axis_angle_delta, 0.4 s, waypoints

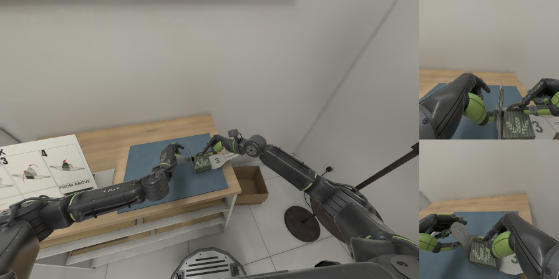R 505 -30 96, -11 78 -62, 99 13 -1, 0, tips 16 35 124, 18 47 124, 6 45 63, -10 43 56, -22 41 51. L 499 56 105, 50 -53 -69, -85 -43 -29, 29, tips 15 -16 124, 15 -77 125, 7 -44 75, -10 -41 66, -21 -40 59. Base. Camera 103 -9 587, 69 -7 -72, -10 -99 0

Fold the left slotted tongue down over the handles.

right position: 0.0 0.0 -0.1; rotation: -0.89 -0.45 -0.10 0.1; gripper: 0.0; thumb: 0.3 2.3 -0.9; index: 0.3 -2.1 -1.2; middle: 0.0 0.0 0.0; ring: 0.0 -0.1 0.0; little: 0.0 0.0 0.0
left position: -0.1 -1.0 0.6; rotation: -0.97 -0.19 -0.15 0.1; gripper: 2.9; thumb: 0.0 0.0 0.0; index: 0.0 0.0 0.0; middle: 0.0 0.0 0.0; ring: 0.0 0.0 0.0; little: 0.0 0.0 0.0
base: 0.0 0.0 0.0
